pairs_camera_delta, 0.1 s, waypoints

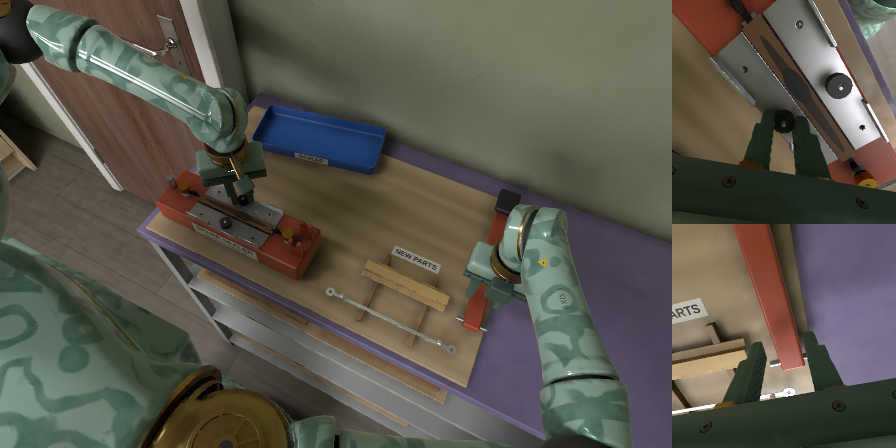R 263 127 715, -2 54 84, 89 39 -23, 38. L -183 -53 790, -1 54 84, -97 19 -14, 20. Base. Camera 739, 1 -53 -85

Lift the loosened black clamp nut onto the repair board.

R: position x=+0 y=+0 z=+0 rotation rx=-0.2 ry=+0.0 rz=+0.0 | L: position x=+0 y=+0 z=+1 rotation rx=+0.4 ry=+0.2 rz=+0.8 grip=+10 | base forward=+0 left=+0 turn_left=+0.0
